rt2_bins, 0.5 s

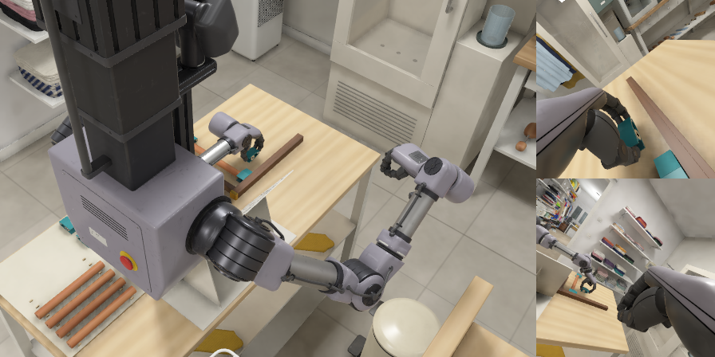R 602 -248 1143, 17 47 -86, 29 81 50, 0, tips 15 41 124, 21 51 125, 5 49 125, -12 41 60, -27 39 55. L 656 241 849, 8 -2 -100, -100 0 -8, 46, tips 15 -17 124, 23 -78 125, 5 -78 125, -12 -42 57, -28 -39 52. Base. Camera -467 -627 2231, 56 40 -73, 62 -78 5

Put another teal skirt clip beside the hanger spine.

0 128 128 128 128 128 128 255 127 127 128 128 128 128 128 128 128 128 128 128 128 128 128 128 127 119 128 128 127 173 128 128 128 128 128 128 128 128 128 128 128 128 128 128 128 128 128 128
